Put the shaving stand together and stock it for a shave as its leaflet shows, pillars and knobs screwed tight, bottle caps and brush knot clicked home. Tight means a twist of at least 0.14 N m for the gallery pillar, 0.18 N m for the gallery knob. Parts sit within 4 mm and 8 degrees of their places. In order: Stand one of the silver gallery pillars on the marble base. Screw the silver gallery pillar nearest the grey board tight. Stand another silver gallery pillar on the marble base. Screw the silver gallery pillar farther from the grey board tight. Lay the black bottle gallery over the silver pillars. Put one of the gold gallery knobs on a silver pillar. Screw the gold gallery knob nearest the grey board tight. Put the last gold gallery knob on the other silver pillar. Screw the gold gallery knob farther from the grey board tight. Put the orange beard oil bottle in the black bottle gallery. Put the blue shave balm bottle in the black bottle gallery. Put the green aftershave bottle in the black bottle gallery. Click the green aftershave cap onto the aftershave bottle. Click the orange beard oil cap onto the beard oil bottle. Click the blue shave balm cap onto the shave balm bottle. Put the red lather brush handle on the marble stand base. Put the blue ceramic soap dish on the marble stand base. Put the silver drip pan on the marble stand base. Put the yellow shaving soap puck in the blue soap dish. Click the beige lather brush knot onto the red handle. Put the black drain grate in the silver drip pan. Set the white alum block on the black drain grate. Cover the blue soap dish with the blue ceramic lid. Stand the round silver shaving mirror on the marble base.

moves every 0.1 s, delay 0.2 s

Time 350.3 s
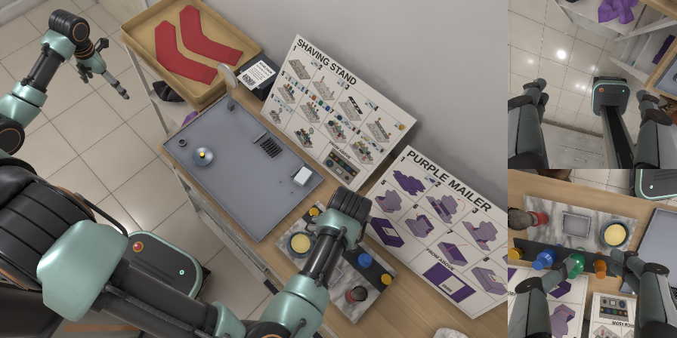C565 R543719308502600498415503553051t500465645i512534647m488534646e496647247 L383720423500600500588500453126t500575645i512426647m488426647e346677355

R463504554
R464504553501500501500
R463505555
R464505555501500501500
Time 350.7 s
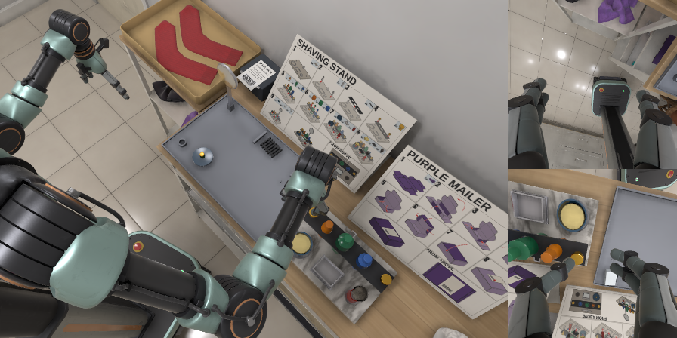C565 R528721331501600499415501553051t500465645i512534647m488534646e485665266 L383720424500600500588500453126t500575645i512426647m488426647e346677354

R464505554
R464506554
R465506552
R466506550501500501500
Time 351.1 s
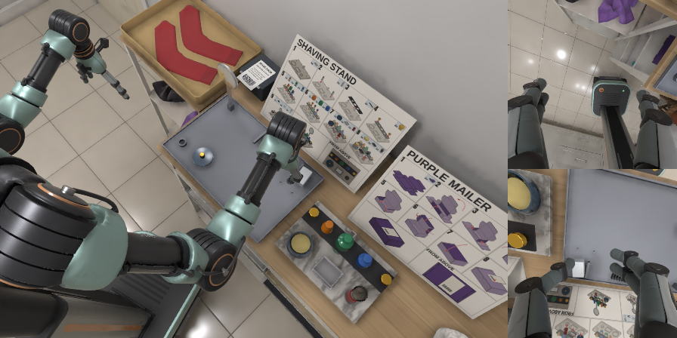C565 R513723355499600500415499553051t500465645i512534647m488534646e470673290 L383720423500600500588500453126t500575645i512426647m488426647e346677354

R473507540
R483509525
R491517513
R497522503
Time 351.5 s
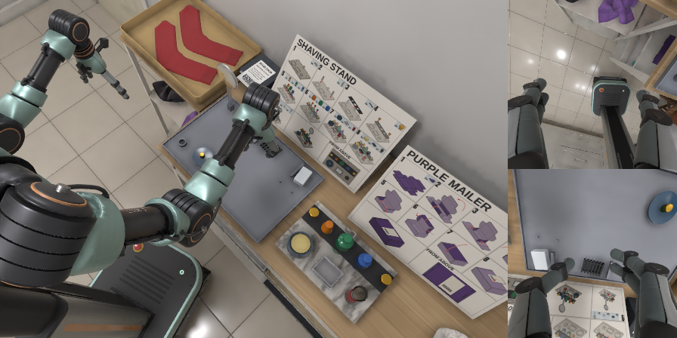C565 R501727374498600500415498553051t500465645i512534647m488534646e461671305 L383721424500600500588500453126t500575645i512426647m488426647e346677354

R499516498
R500505498
hold
hold
